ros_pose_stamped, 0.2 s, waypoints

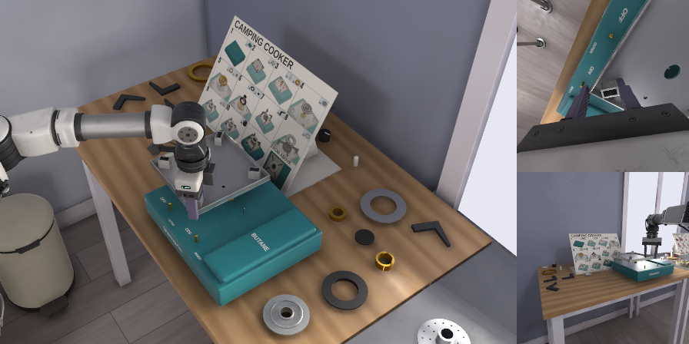R 740 112 135, -1 0 -100, 76 65 -1, 49. Base. Camera 282 -657 1089, 45 55 -70, 77 -64 -1
pose: {position: {x: 0.7404, y: 0.1118, z: 0.1346}, orientation: {x: -0.419, y: -0.908, z: 0.004, w: 0.005}}
gripper: {position: 0.0492}
base: {forward: 0.0000, left: 0.0000, turn_left: 0.000}

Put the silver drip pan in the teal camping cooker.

pose: {position: {x: 0.7555, y: 0.0602, z: 0.1270}, orientation: {x: -0.422, y: -0.907, z: 0.000, w: 0.004}}
gripper: {position: 0.0392}
